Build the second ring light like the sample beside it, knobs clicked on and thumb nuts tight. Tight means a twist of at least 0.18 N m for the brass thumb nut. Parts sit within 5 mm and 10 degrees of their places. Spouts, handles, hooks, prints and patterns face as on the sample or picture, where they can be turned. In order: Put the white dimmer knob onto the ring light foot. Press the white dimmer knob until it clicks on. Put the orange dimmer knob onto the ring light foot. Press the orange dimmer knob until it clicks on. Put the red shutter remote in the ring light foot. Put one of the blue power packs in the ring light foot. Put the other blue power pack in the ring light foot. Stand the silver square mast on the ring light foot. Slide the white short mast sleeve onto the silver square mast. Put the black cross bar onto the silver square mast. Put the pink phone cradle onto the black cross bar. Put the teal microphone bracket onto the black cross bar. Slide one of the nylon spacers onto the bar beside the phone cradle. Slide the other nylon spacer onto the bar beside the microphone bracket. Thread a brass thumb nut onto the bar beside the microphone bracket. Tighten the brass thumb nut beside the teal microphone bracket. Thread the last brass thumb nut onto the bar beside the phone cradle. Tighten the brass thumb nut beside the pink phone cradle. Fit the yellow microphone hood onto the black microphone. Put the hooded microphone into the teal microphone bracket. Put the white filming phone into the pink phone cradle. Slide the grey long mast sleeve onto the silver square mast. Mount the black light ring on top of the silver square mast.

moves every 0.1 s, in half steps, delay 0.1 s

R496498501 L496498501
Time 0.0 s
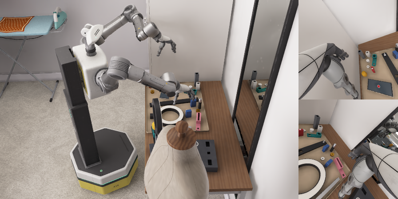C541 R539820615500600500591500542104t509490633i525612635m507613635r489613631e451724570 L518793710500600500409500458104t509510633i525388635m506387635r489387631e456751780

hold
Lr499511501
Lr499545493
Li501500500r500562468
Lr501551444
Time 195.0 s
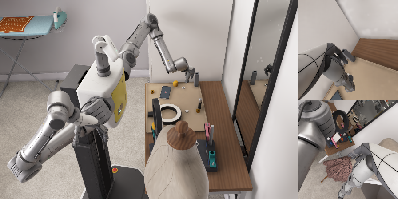C541 R429737461492597479588517545104t509490633i525612635m507613635r489613631e365749440 L557843695501600502447502415023t515477622i517422623m507453580r489457571e487738714

L465562581
L465564575501496498500
L472562562
L477554547e506520500
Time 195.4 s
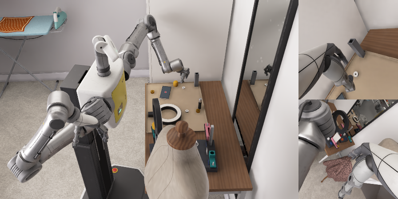C541 R429737461492597479588517545104t509490633i525612635m507613635r489613631e365749440 L550857712501600502451503413023t515477622i517422623m507453580r489457571e485742715

L486540529
L493524514
L494510504
L498502499500500500500
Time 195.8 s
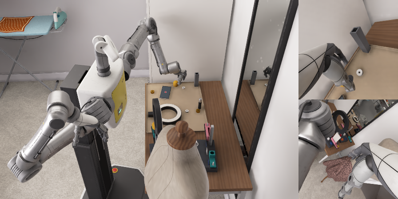C541 R429737461492597479588517545104t509490633i525612635m507613635r489613631e365749440 L548865718501600502451503413023t515477622i517422623m507453580r489457571e486744715

hold
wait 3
L499498497
hold
L499498497
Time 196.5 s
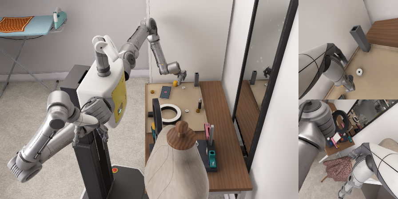C541 R429737461492597479588517545104t509490633i525612635m507613635r489613631e365749440 L548865718501600502451503413023t515477622i517422623m507453580r489457571e486745715

hold
hold
L503506497
L506514496
L511528493
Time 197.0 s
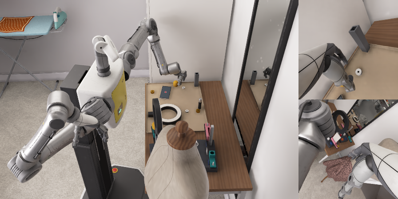C541 R429737461492597479588517545104t509490633i525612635m507613635r489613631e365749440 L549866717501600502451502413023t515477622i517422623m507453580r489457571e487746715

L513536494
L510538495
L505534498
L501528498
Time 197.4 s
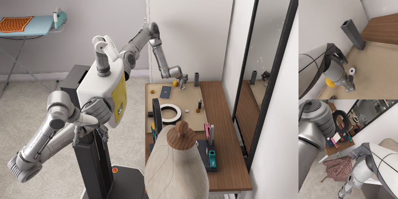C541 R429737461492597479588517545104t509490633i525612635m507613635r489613631e365749440 L551874716501600502451502413023t515477622i517422623m507453580r489457571e490753714

L498520499
L497510501
hold
hold
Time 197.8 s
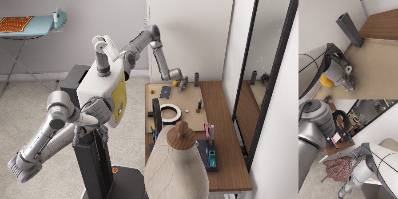C541 R429737461492597479588517545104t509490633i525612635m507613635r489613631e365749440 L551877716501600502451503413023t515477622i517422623m507453580r489457571e491756714

L498502499
L498504499t500498500i500501500
L498504499t501495500i500505500
hold
Li501505500
Lt501496500i501505500
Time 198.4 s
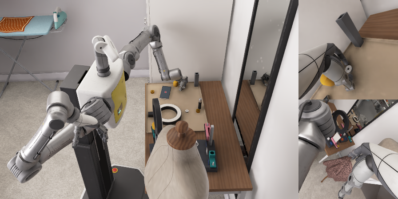C541 R429737461492597479588517545104t509490633i525612635m507613635r489613631e365749440 L551877716501600502451503413018t516474622i517426623m507453580r489457571e491756713

Lt501496500
Lt500496500i500505500
Lt500496500
Lt500496500i500505500
